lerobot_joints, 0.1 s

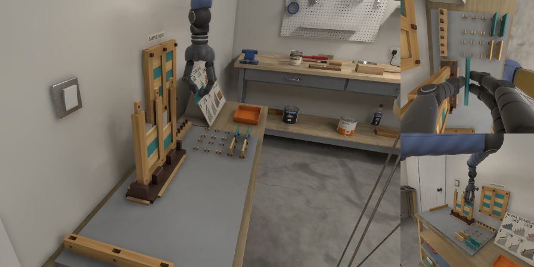R joints 104 45 -113 102 -76 8 -33, 759 -301 307, -3 0 -100, -100 0 3, 4, tips 0 -14 176, 15 12 178, -15 13 177. Torso joints 881. Base. Camera 492 643 637, 23 -85 -46, -96 -28 4
{"j1.pos": 104.0, "j2.pos": 44.5, "j3.pos": -113.3, "j4.pos": 102.4, "j5.pos": -75.9, "j6.pos": 8.1, "j7.pos": -33.5, "grip.pos": 2, "thumb_x.pos": 0.0, "thumb_y.pos": -14.0, "thumb_z.pos": 175.9, "index_x.pos": 15.2, "index_y.pos": 11.9, "index_z.pos": 177.8, "middle_x.pos": -15.2, "middle_y.pos": 12.5, "middle_z.pos": 177.4, "t1.pos": 881.0, "forward.pos": 0.0, "left.pos": 0.0, "turn_left.pos": 0.0}

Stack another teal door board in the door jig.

{"j1.pos": 109.0, "j2.pos": 39.1, "j3.pos": -117.5, "j4.pos": 101.2, "j5.pos": -73.2, "j6.pos": 12.8, "j7.pos": -30.0, "grip.pos": 0, "thumb_x.pos": 0.0, "thumb_y.pos": -6.9, "thumb_z.pos": 173.0, "index_x.pos": 15.2, "index_y.pos": 6.5, "index_z.pos": 175.6, "middle_x.pos": -15.2, "middle_y.pos": 8.8, "middle_z.pos": 176.1, "t1.pos": 880.5, "forward.pos": 0.0, "left.pos": 0.0, "turn_left.pos": 0.0}
